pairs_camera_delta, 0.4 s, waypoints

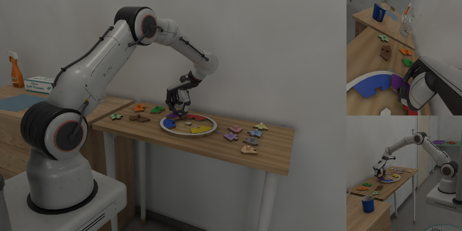R 19 -7 1275, -2 93 36, -68 -28 68, 0, tips 25 51 154, 26 80 156, 9 64 89, -14 60 79, -31 60 72. Base. Camera 469, 2 -94 -35

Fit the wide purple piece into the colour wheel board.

position x=+1 y=+5 z=+0 grip=+1 thumb thumb_x=+1 thumb_y=+6 thumb_z=-3 index index_x=+1 index_y=-7 index_z=-3 middle middle_x=+0 middle_y=+0 middle_z=+0 ring ring_x=+0 ring_y=+0 ring_z=+0 little little_x=+1 little_y=+0 little_z=+0
